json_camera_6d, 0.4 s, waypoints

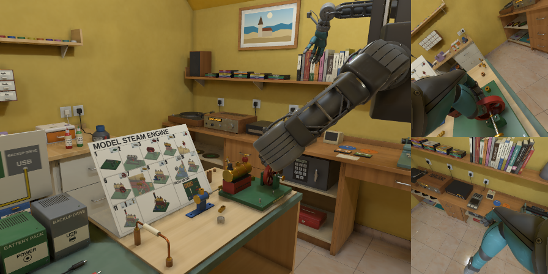R 535 -419 1493, -49 85 19, 59 16 79, 96, tips 15 -12 123, 21 106 124, 4 106 125, -13 107 122. L 261 109 1158, -3 97 25, 76 18 -62, 11, tips 15 -31 124, 24 -57 125, 7 -58 125, -10 -43 56. Base. Camera 503, 1 -97 -24
{"right": {"position": [0.535, -0.419, 1.493], "rotation": [-0.643, -0.504, 0.576, 0.585, 0.162, 0.795], "gripper": 0.096, "thumb": [0.015, -0.012, 0.123], "index": [0.021, 0.106, 0.124], "middle": [0.004, 0.106, 0.125], "ring": [-0.013, 0.107, 0.122]}, "left": {"position": [0.261, 0.109, 1.158], "rotation": [0.644, -0.175, 0.745, 0.765, 0.183, -0.618], "gripper": 0.011, "thumb": [0.015, -0.031, 0.124], "index": [0.024, -0.057, 0.125], "middle": [0.007, -0.058, 0.125], "ring": [-0.010, -0.043, 0.056]}, "base": [0.000, 0.000, 0.000]}

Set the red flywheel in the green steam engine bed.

{"right": {"position": [0.535, -0.419, 1.493], "rotation": [-0.643, -0.504, 0.577, 0.585, 0.163, 0.794], "gripper": 0.096, "thumb": [0.015, -0.012, 0.123], "index": [0.021, 0.106, 0.124], "middle": [0.004, 0.106, 0.125], "ring": [-0.013, 0.107, 0.122]}, "left": {"position": [0.261, 0.110, 1.158], "rotation": [0.644, -0.174, 0.745, 0.765, 0.183, -0.618], "gripper": 0.027, "thumb": [0.015, -0.025, 0.124], "index": [0.024, -0.067, 0.125], "middle": [0.006, -0.067, 0.125], "ring": [-0.010, -0.042, 0.061]}, "base": [0.000, 0.000, 0.000]}
